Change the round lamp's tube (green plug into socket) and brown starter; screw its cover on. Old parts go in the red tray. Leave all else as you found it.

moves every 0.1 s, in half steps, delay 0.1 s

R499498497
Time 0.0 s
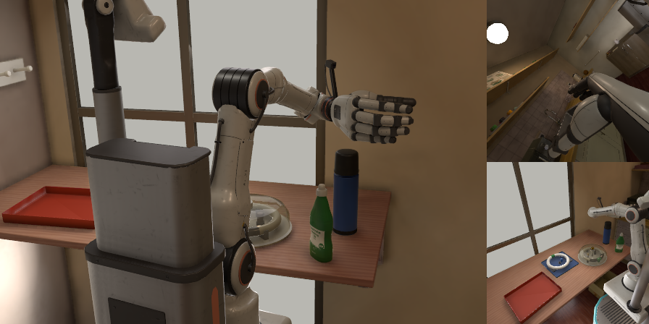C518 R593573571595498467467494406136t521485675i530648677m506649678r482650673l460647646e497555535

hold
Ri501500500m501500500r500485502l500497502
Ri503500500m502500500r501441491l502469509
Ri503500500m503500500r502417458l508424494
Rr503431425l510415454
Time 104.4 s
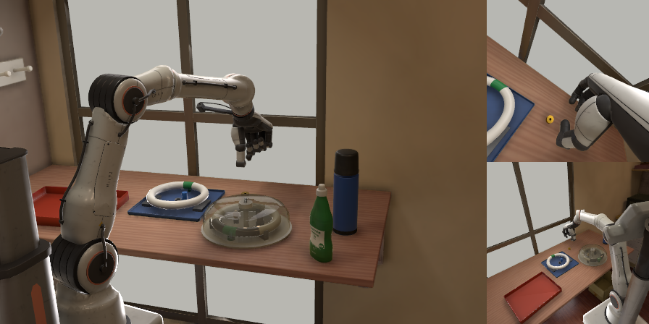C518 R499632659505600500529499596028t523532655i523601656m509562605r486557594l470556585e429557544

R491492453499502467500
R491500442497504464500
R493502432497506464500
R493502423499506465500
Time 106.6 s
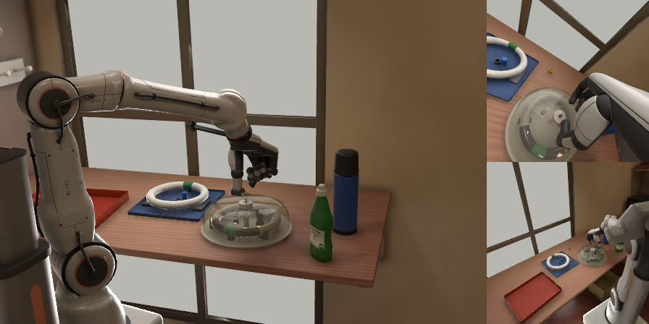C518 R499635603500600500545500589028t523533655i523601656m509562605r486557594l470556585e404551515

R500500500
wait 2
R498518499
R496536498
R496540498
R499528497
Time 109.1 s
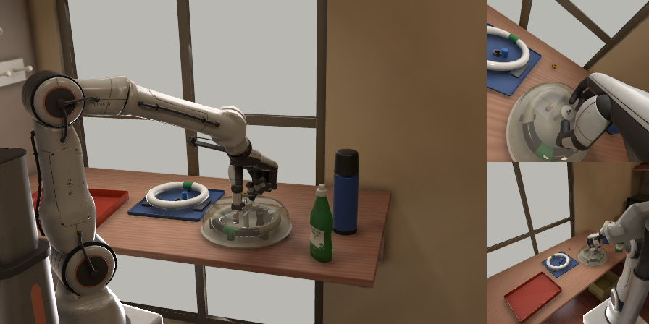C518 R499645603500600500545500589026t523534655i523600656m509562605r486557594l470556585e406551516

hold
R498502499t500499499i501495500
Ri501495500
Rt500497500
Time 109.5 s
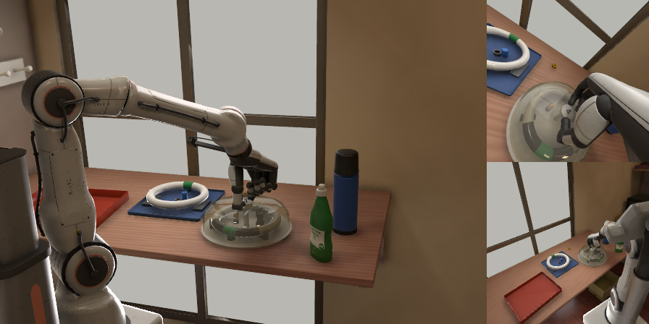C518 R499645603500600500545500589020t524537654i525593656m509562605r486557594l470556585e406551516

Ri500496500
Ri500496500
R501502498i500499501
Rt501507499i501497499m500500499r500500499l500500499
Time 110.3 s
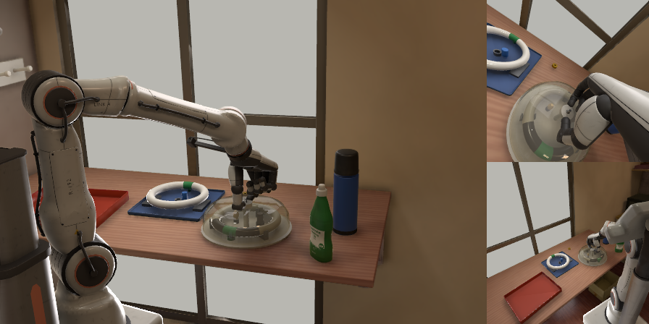C518 R499645603500600500545500589016t524539654i525590655m509561600r486557590l470556581e406551516

Ri502488495m500500496r500501496
Rm500500496r500501496l500501497
Rm500500496r500501496l500501497
R500498500i502487495m500500496r500501496l500501497
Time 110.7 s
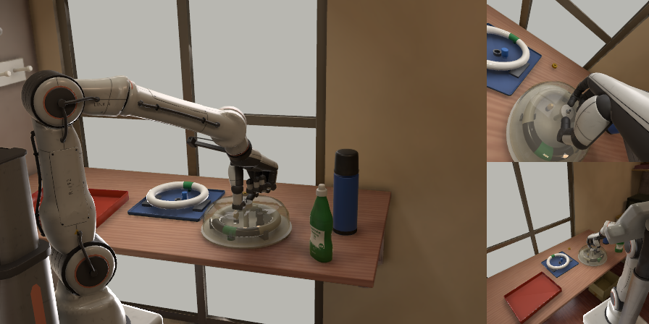C518 R499645603500600500545500589016t524539655i525590656m509562594r486558584l470558576e406551516

R500492500m500500496r500501496l500501497
R500482500
R500472500t501513495m500502498r499502498l500501498
R500462500
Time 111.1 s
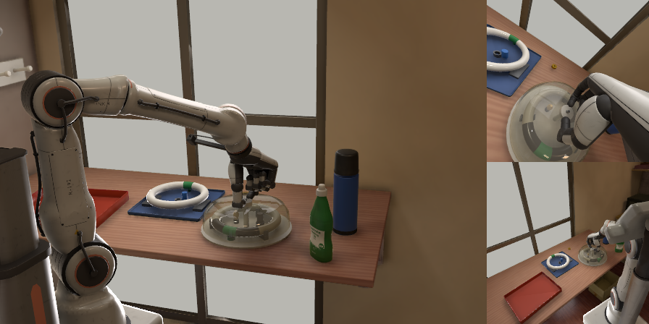C518 R499642603500600500545500589016t524539655i525590656m509562590r486559580l469559573e405551516

R500450500
R500438500m500501499r500502499
R500424500
R504414502
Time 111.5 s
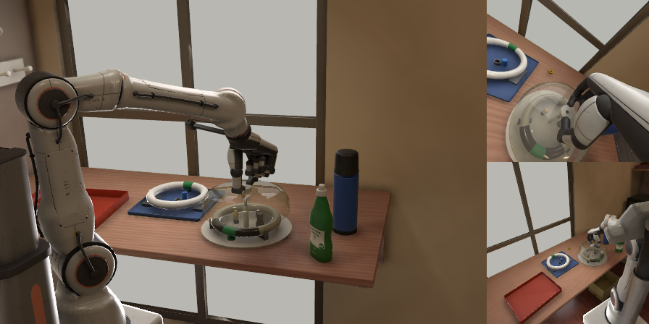C518 R499630603500600500545500589017t524539655i525590656m509564589r486561579l469559572e403552514

R510410506
R523424518
R545454538499504502500
R563482552499508502500
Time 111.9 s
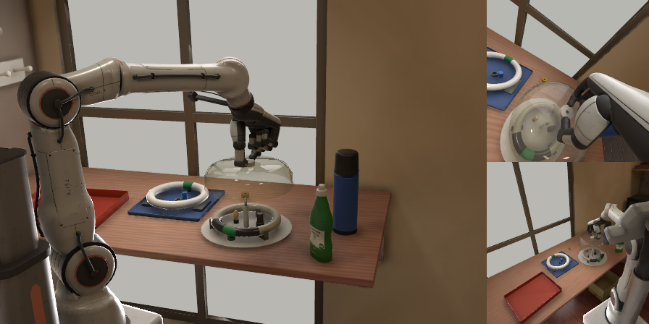C518 R504614607500600500546500589017t524539655i525590656m509564589r486561579l469559572e408551517

R570498557500508500500
R571498560501508498500
R571498560501508498500
R571500560501508498500
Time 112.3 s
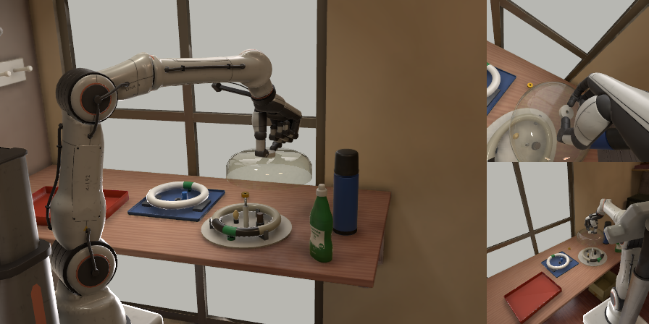C518 R519614620499600499551502586017t524539655i525590656m509564589r486561579l469559572e424553529

R571500558503508499500
R570498557503508497500
R569498559502508496500
R569498559502508496500
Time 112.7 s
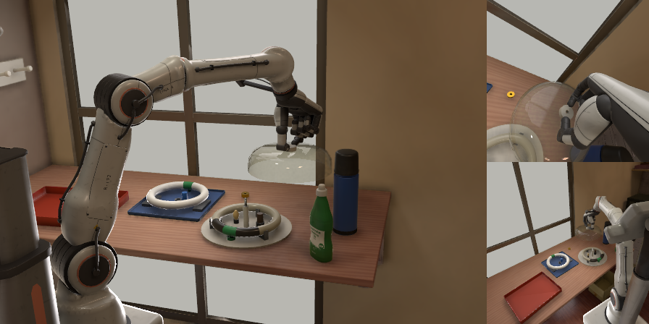C518 R534614632499600499556502583017t524539655i525590656m509564589r486561579l469559572e439559541

R571498560503508499500
R568502554503508497500
R562518549502506496500
R549540540502504496500
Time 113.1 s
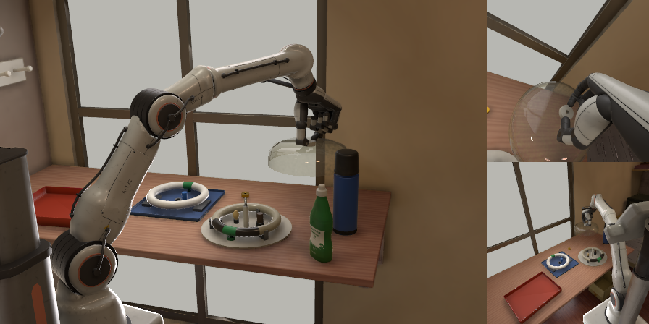C518 R549616644499600499561502580017t524539655i525590656m509564589r486561579l469559572e454572553

R526566521
R506582507
R496586498
R496580498
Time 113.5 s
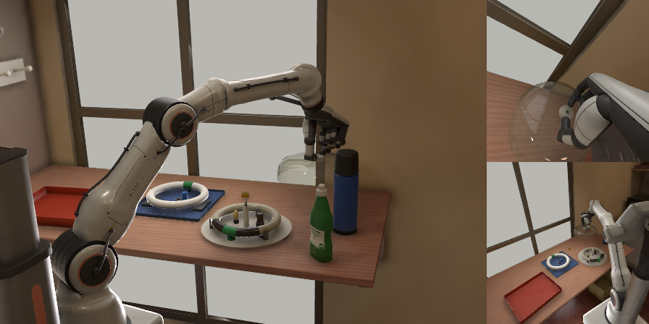C518 R553633647499600499561501579017t524539655i525590656m509564589r486561579l469559572e456574555

R497566497
R497550497
R497532497
R498518499
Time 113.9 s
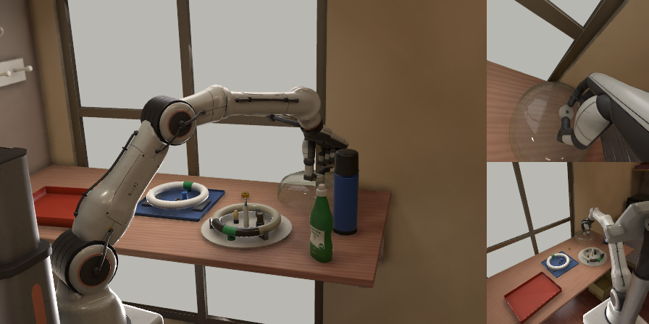C518 R553645647500600499561501579017t524539655i525590656m509564589r486561579l469559572e455573554

R498506499
hold
hold
hold
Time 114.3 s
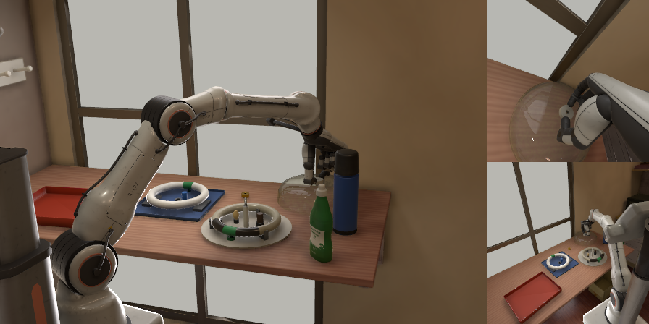C518 R553646647500600500561500579017t524539655i525590656m509564589r486561579l469559572e455573554

hold
hold
R496496498
hold
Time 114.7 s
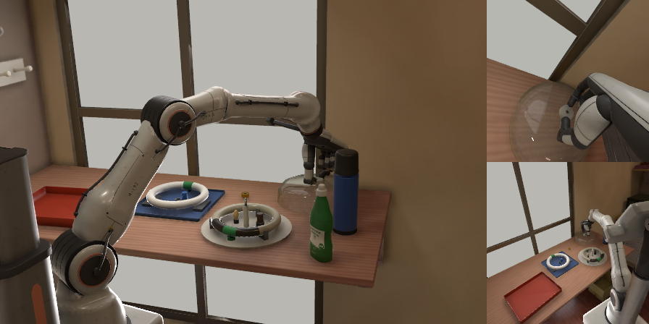C518 R553646647500600500561500579017t524539655i525590656m509564589r486561579l469559572e455573554

hold
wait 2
R498502499
R498506499
R498508499
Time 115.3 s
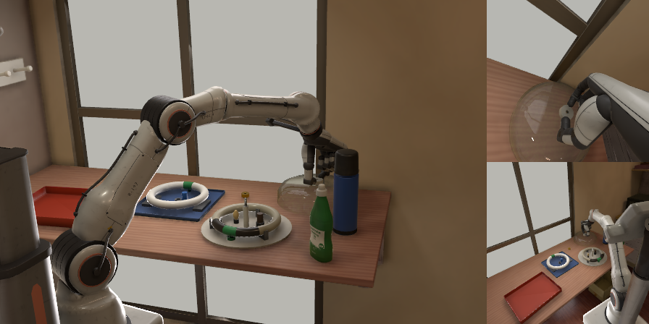C518 R552647647500600500561500579017t524539655i525590656m509564589r486561579l469559572e455573554

R499508497
R499510497
R498496499
hold
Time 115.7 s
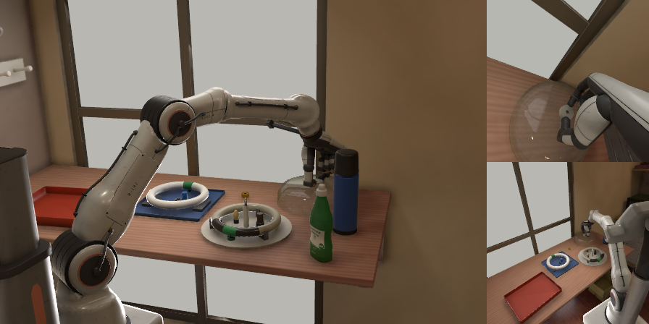C518 R552648647500600500561500579017t524539655i525590656m509564589r486561579l469559572e455573554

hold
R499496497
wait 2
Rt500507497i501493497
R498498499t500501500i500499500
Rt500499500i500501500
Rt500499500i500502500
Rt500498500i500502500
Rt500498500i500502500
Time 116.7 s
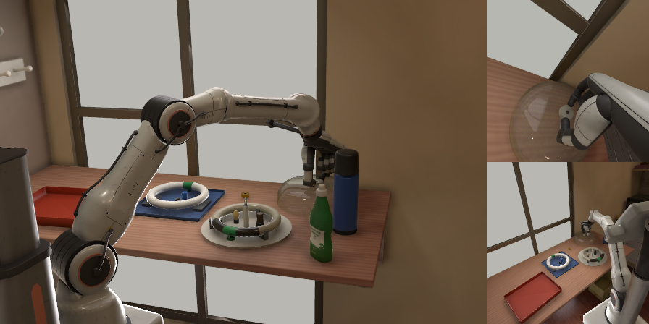C518 R552648647500600500561500579020t524537655i525592656m509564589r486561579l469559572e455573554

R499498497t499493501i499509500m500498505r500499502l500499502
Rt499495500i498510500m500499508r500497509l501497508
Rt499498499i498510499m500499508r500498506l500499506
Rt500501499i499506500m500500509r500496506l500499503
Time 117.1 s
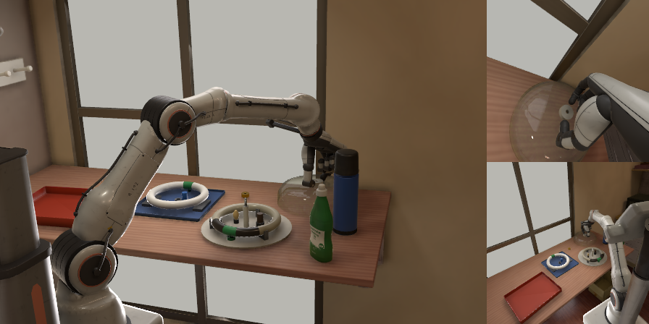C518 R552648647500600500561500579030t523531655i523602656m509563597r486559586l469557578e455573554

Ri499502500m500499507r500497505l501498504
Ri500498501m500499506
Ri500497501r500500503l501499505
Ri500497500r500501502
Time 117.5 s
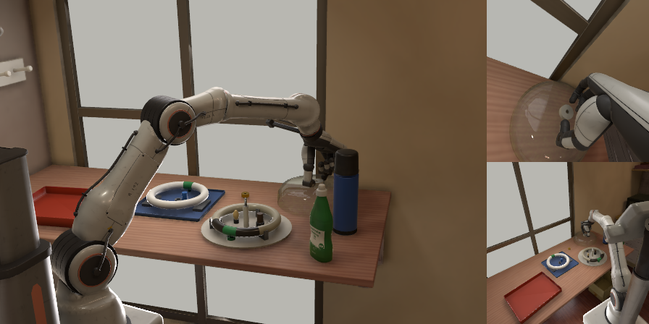C518 R553648647500600500561500579029t523532655i523603656m509562605r486556591l470555583e455573554

Ri500497500r500501502
R495480496
R489438491m500500501
R471414477
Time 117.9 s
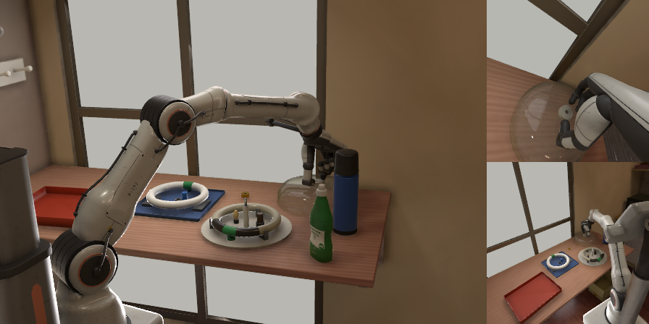C518 R552643647500600500561500579027t523532655i523600656m509562605r486557593l470555584e454572553

R443432455i500501500
R438466451
R465486470499500502500
hold
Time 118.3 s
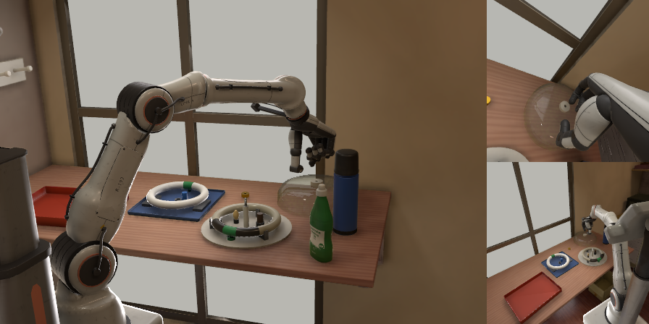C518 R542633639501600500562499579028t523532655i523601656m509562606r486557593l470555584e444563545

hold
hold
Rt500499501i500503501
Rt500486512i499521505m499506515r499501506l501500501
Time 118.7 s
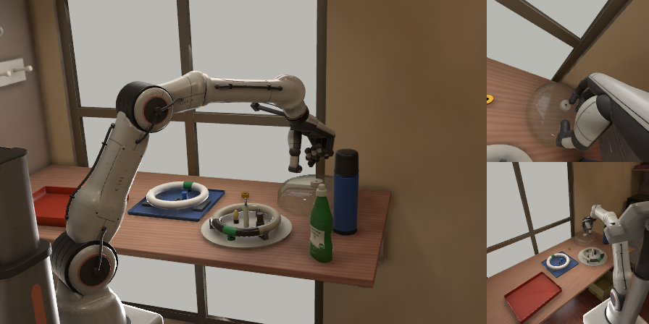C518 R542633639500600500561500579028t523532655i523602657m509562606r486557593l470555584e444563546

Rt500460518i501545505m497531542r498510533l501498517
Rt499436507i505569493m496584551r495555562l496526555
Rt497436486i507551490m498609525r495611547l489585557
Rt498456477i506533487m500588498r495613513l482618514
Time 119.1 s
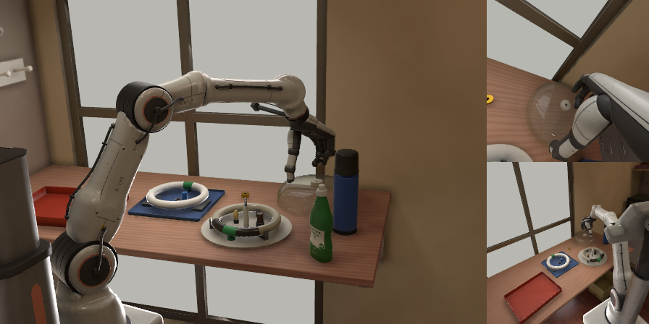C518 R542633639499600500561501579136t522469667i527670655m505642662r480613658l465584643e444563546

Rt497478483i503515492m501539487r502563491l486593475
Rt500488488m500513493r503520491l499538475
Rt501498496i500503498r502510494l503510489
Rl502505494
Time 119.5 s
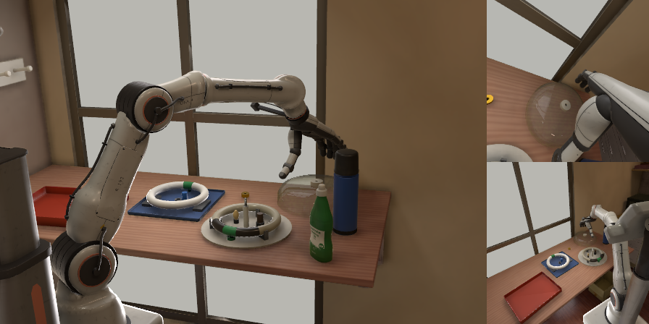C518 R542633639500600500561501579136t521447649i530685647m506684648r482681647l456676621e444563546

R493494495502496496500t500505504i500495506m500496506r500500502l501500500
R487486490505486489500t500503502i500498501m500499501
R475480483508480482500t500501501i500499501m500500501r500498502
R463486474510480476500t500501500i500499501m500499500r500499501
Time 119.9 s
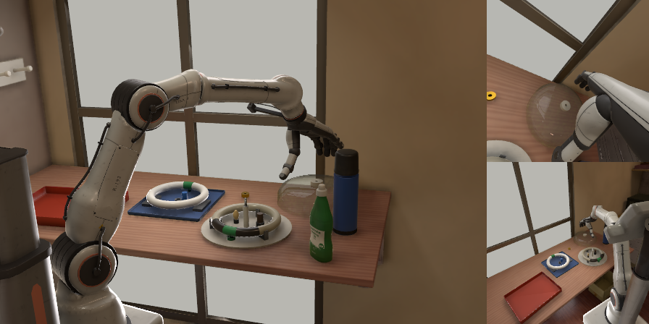C518 R540631637507600503554494584136t522451651i530682650m506683650r482681648l457676620e440560542

R455494466509480473500t500506504i500495504m500497502
R453500463507480473500t500502501i500497503m500497503
R451502462506480474500t500505503i500498501m500499501
R451504460504478476500t500499499i500501500m500499502
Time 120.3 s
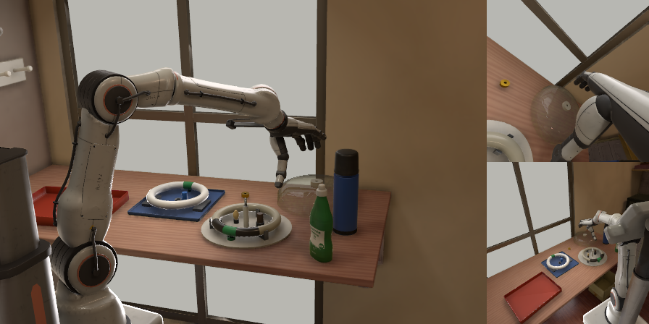C518 R531630630528595512537478590136t521454654i530679653m506680653r482681649l457676620e425553530

R448504459501476477500m500500501
R442504457497474481500
R439502453492472488500
R440502451486468496500t500499499
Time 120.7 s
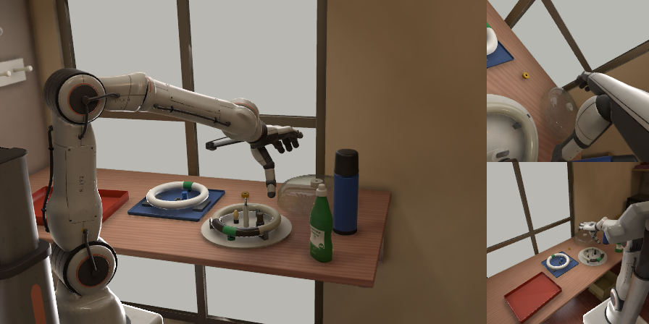C518 R519631621540590517516475596136t521454653i530680653m506680654r482681649l457676620e412551520

R443500455484470507500
R450500458481472516500
R457500463480476522500
R462500467480478527500
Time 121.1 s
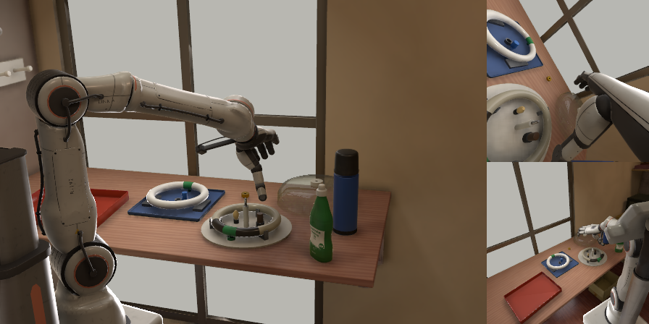C518 R508631612531594513496487599136t521453653i530680653m506680654r482681649l457676620e408551518

R467498469482480527500
R470498473481480529500
R472498473483482530500
R472498473483482532500
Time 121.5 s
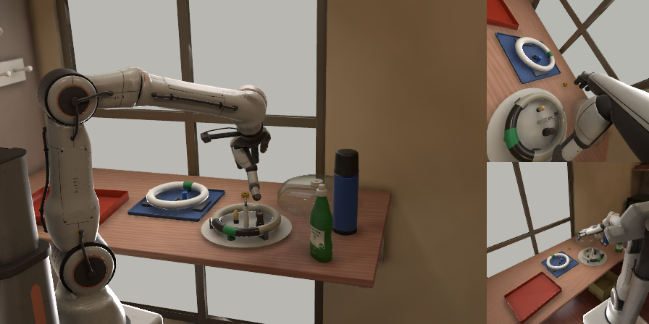C518 R500632605512599505482497598136t521453653i530680653m506680654r482681649l457676620e414551521

R479498478487486527500
R489498489
hold
hold
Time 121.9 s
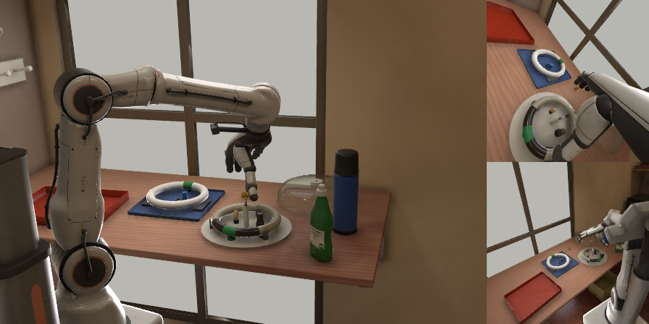C518 R496632602501600500476500597136t521453653i530680653m506680654r482681649l457676620e419552523

hold
R501500498499500502500
R501504498
R500534500
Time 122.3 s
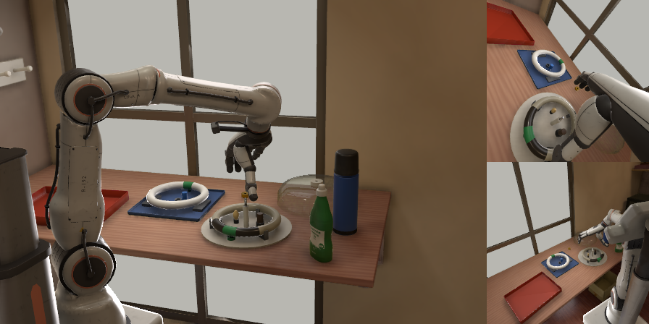C518 R496632602500600500476500597136t521453653i530680653m506680654r482681649l457676620e419552524

R499568502500502500500
R499582502
R499572502500502500500
R498558499
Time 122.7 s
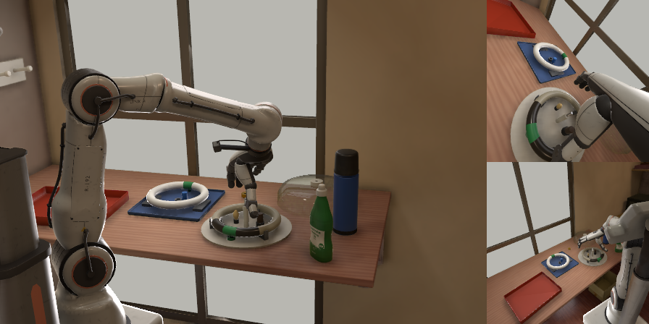C518 R496648603499600499477501597136t521453653i530680653m506680654r482681649l457676620e423553526

R498542499
R499530497
R501522498
R500510500
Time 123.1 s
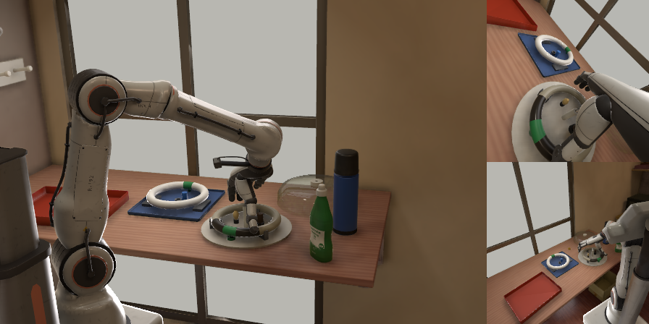C518 R496656603499600499477500597136t521453653i530680653m506680654r482681649l457676620e425553527

hold
R498498499
hold
Rt500503501i500498502m500498502r500498502l501497503
Rt500504506i500495505m500495505r500495505l502495506
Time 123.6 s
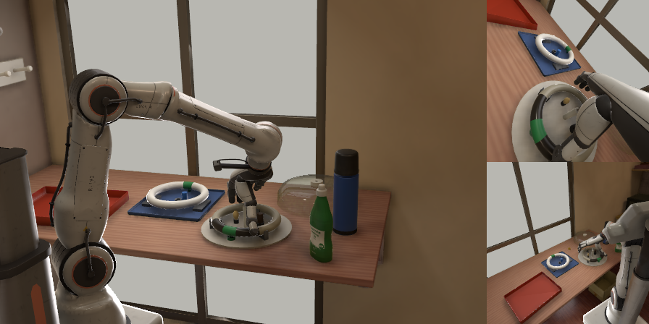C518 R496656603500600499477500597136t521453653i530680653m506680654r482681649l457676621e425553527

Rt501504507i500495505m500495505r500495505
Rt500503506i500495505m500495505r500495505l501497503
Rt500501500i500495505m500495505r500495505l501495505
Rt500500497i500495504m500495504r500495505
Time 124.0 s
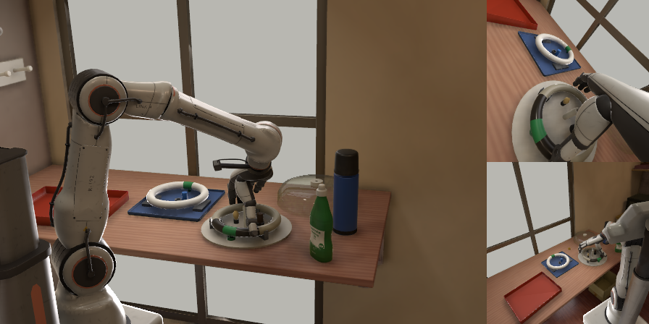C518 R496656603500600499477501597136t521457660i530673659m506674660r482675655l459670627e425553527

Ri500494505m500494505r500494505
Ri500495504m500495504r500494505l501497503
Ri500495504m500495504r500494504l501497503
Rt500504503i500498501m500499500r500495503l501495505
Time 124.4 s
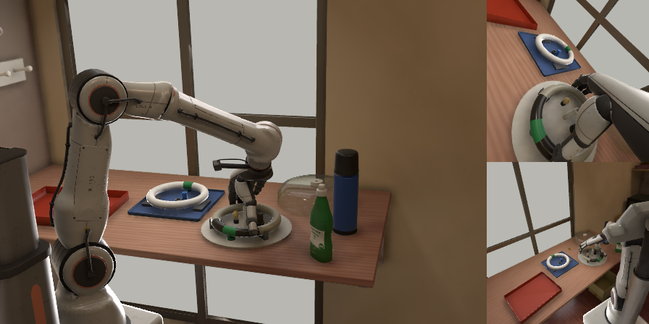C518 R496656603500600500477500597136t521457656i530668665m506669665r483667662l460666632e425553527

Rt500512508i500493502m500496500l500495504
Rt501521512i500488504m500493501l500496503
Rt500521510i500486505m500491502r500499501
Ri499484506m500489503r500495502
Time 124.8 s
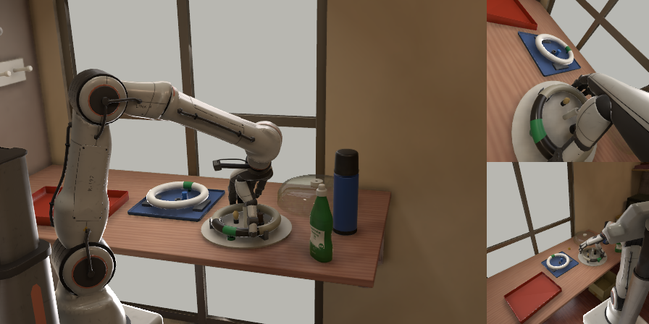C518 R496656603500600500477500597136t523463663i530668664m505669665r483665663l461656639e425553527

Ri499483506
Ri499482507m501488503r500494502
Rt498516506
hold
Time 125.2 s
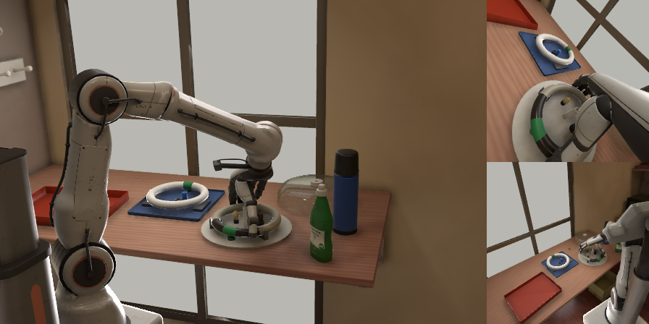C518 R497656603500600499477501597136t523464664i530668664m505669665r482664663l461656640e425553527

R498496504492502499500t497514505i500481507m501487504
R498492506481502499500
R498488506475500498500t496513504i500480507
R498486506471500497500
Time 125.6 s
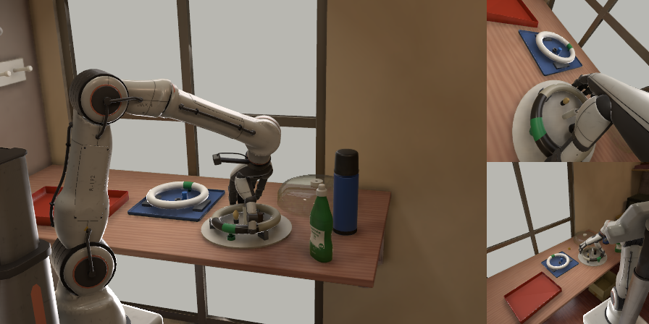C518 R496654603501599489477511597136t524465664i530668664m505670665r482665663l461656640e426553528

R497484507473500493500t494511504m501486504
R495484507475500487500
R496482505476500484500t493510503m501485504r501493503
R496480505478500485500
